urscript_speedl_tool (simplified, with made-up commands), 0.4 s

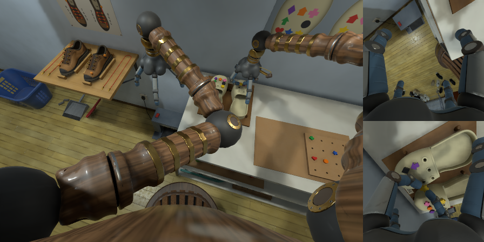R 354 731 654, 0 100 0, -100 0 -5, 20, tips 0 -19 163, 137 0 165, 0 20 163, -136 0 165. L -108 592 534, 0 100 0, 100 0 -4, 195, tips 0 110 179, 110 0 179, 0 -110 179, -110 0 179. Base. Camera 850, 0 88 48, 100 0 0

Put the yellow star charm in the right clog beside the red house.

right: speedl(in_tool([0.000, -0.003, 0.041, 0.00, 0.00, 0.00]), a=5)
right: rq_move(234)
right: set_thumb([0.000, 0.000, 0.000])
right: set_index([0.000, 0.000, 0.000])
right: set_middle([0.000, 0.000, 0.000])
right: set_ring([0.000, 0.000, 0.000])
left: speedl(in_tool([0.001, -0.001, 0.001, 0.00, 0.00, 0.00]), a=5)
left: rq_move(0)
left: set_thumb([0.000, 0.000, 0.000])
left: set_index([0.000, 0.000, 0.000])
left: set_middle([0.000, 0.000, 0.000])
left: set_ring([0.000, 0.000, 0.000])
set_base([0.000, 0.000, 0.000])
